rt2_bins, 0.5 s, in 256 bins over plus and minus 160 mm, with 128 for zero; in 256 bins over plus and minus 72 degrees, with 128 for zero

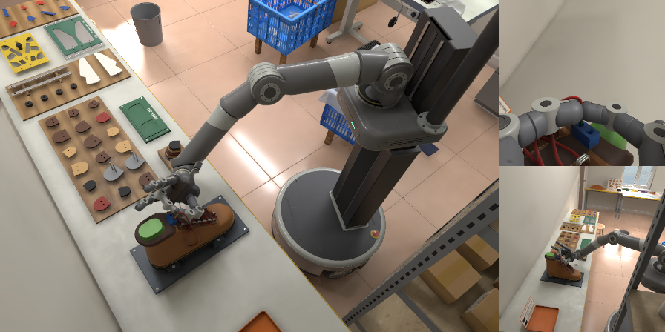R 754 299 239, 12 87 47, 79 -37 49, 0, tips 0 -11 158, 30 104 172, 0 8 161, -30 97 175. Base. Camera 701 771 1128, -16 -55 -82, -98 21 5

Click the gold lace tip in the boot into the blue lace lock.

0 130 129 125 128 128 128 255 128 122 133 128 135 123 128 138 135 128 139 122 128 128 128
